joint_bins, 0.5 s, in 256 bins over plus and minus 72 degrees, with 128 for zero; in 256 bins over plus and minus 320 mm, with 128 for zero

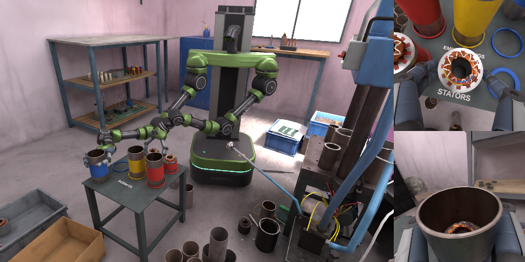R joints 45 42 59 86 -81 14, 750 -608 515, 100 -8 -5, -8 -100 -1, 30, tips 0 -25 143, 12 23 143, -12 23 143. L joints -56 45 72 12 -67 117, 537 -391 453, 57 -15 -81, -26 -96 -1, 80, tips 0 49 146, 12 -48 147, -12 -48 147. Torso joints 10. Base. Camera 1541 -83 1119, -89 -7 -45, -10 99 4

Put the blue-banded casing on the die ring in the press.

126 129 142 126 126 140 31 128 128 128 128 127 127 128 127 128 129 116 163 139 105 131 221 128 132 128 128 124 128 128 124 128 128 128 128 128
